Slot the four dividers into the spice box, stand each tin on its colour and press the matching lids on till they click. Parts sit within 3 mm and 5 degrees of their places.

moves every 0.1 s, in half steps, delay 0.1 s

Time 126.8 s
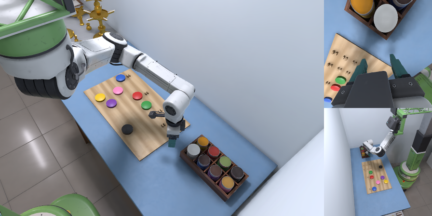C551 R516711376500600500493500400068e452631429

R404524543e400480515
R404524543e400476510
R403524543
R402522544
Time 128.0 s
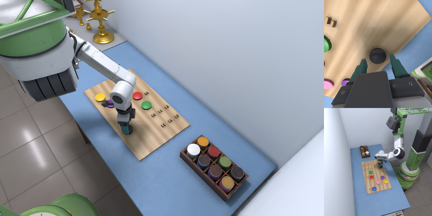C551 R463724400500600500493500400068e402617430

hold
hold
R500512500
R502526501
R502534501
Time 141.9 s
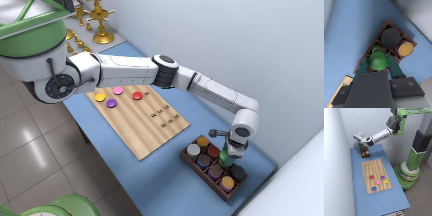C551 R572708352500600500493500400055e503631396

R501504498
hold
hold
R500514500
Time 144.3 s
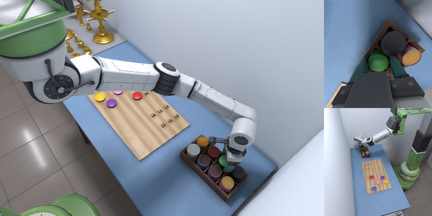C551 R573718352500600500493500400065e504635391

hold
R500500500
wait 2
R500486500
R497470501500500500503
R491446509
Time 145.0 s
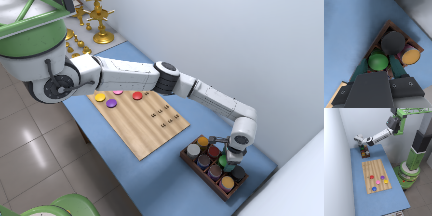C551 R573716352500600500493500400065e504635392

R482434520
R459456545e462482562
R435492567e439498573
R424510577e423508574
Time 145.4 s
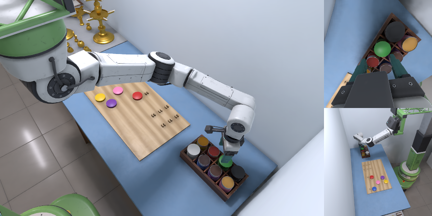C551 R566706359500600500493500400068e500631401

R421514578e417512567
R423514579e414508561
R423514579e413506554
R424514577e413502549
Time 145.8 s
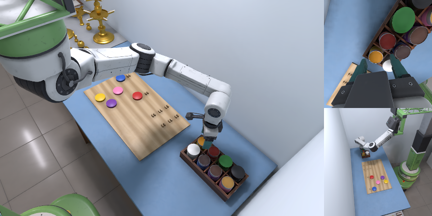C551 R550709375500600500493500400068e483633415

R424514577e411500544
R423514579e411498540
R423514579e409496534
R425514580e411494529
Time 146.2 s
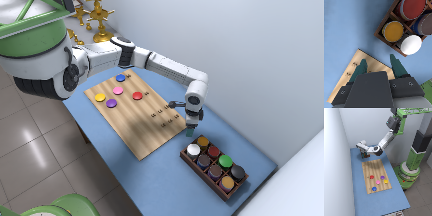C551 R534712392500600500493500400068e463633425

R425514580e411490524
R424514577e412490518
R424514577e414488513
R425514580e418486510
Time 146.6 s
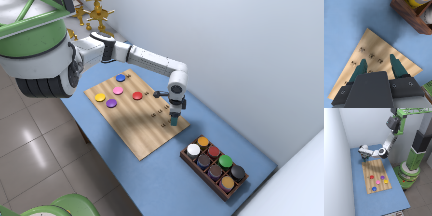C551 R520715407500600500493500400068e444632430

R423514579e420486506
R424514577e424488502
R424512577e426486498
R423512579e432488494
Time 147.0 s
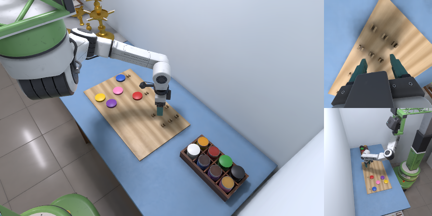C551 R502718425500600500493500400068e427629431

R423514579e437488493
R426514578e444490491
R426514578e450492490
R428512572e456492490
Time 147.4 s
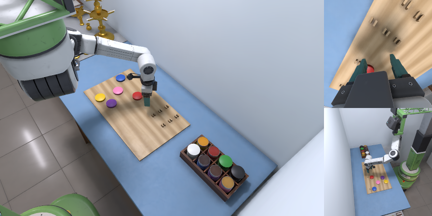C551 R485721442500600500493500400068e413626430

R436512565
R453508549
R470504530
R487502514500500500500
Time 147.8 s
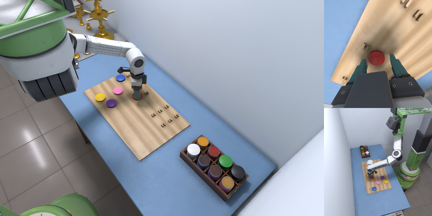C551 R473723454500600500493500400068e406626428

hold
hold
hold
hold
R498512499
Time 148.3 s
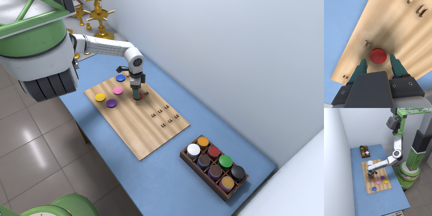C551 R472724455500600500493500400068e405626427

R498526499
R498532499
R500530500500500500477
R501522498
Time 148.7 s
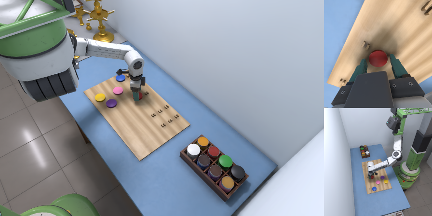C551 R472729455500600500493500400068e406629427

R500512500
hold
hold
hold
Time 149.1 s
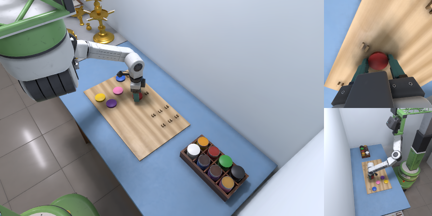C551 R472731455500600500493500400056e407631426

hold
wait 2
R504486497
R509474491
R527464471e503478512
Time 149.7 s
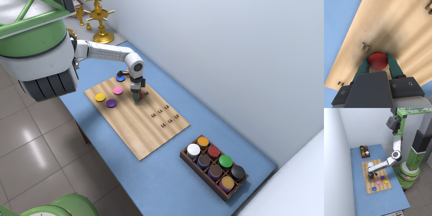C551 R472730455500600500493500400055e407630426

R548460450e515478516
R565466433e531488514
R573476426e543502512
R577484421e552506511
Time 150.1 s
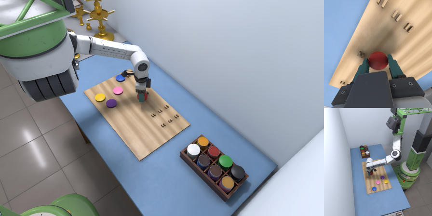C551 R481723446500600500493500400055e410626429

R577484421e557508511
R577484421e565510508
R578484419e568512506
R577482421e572510503
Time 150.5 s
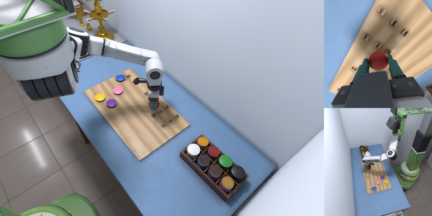C551 R498720429500600500493500400055e422628431

R577484421e576512498
R577484421e580512495
R577484421e584512491
R575484420e584512486
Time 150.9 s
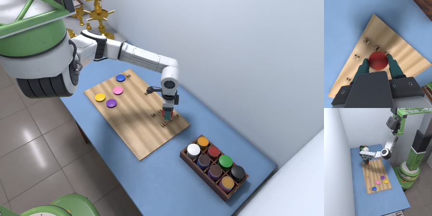C551 R514716412500600500493500400055e438631431

R575482420e586510481
R577482421e591508476
R577484421e591506472
R577484421e591506466
